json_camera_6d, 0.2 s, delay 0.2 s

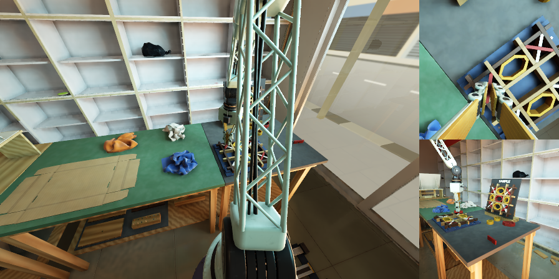R 120 12 924, 0 79 61, 86 31 -40, 8. Base. Camera 651, 0 -79 -61
{"arm": {"position": [0.120, 0.012, 0.924], "rotation": [0.507, -0.525, 0.684, 0.862, 0.310, -0.401], "gripper": 0.008}, "base": [0.000, 0.000, 0.000]}

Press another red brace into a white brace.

{"arm": {"position": [0.118, 0.022, 0.931], "rotation": [0.504, -0.526, 0.685, 0.864, 0.309, -0.399], "gripper": 0.000}, "base": [0.000, 0.000, 0.000]}
